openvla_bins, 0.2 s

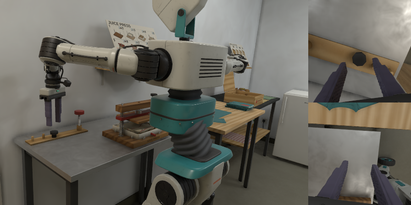R 205 -89 1492, -7 98 21, 71 20 -67, 50. L -480 91 1136, -7 98 21, -23 19 -96, 56. Base. Camera 450, 7 -97 -21

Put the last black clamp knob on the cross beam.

128 128 128 128 128 128 100 127 149 134 128 134 129 112 128 128 128
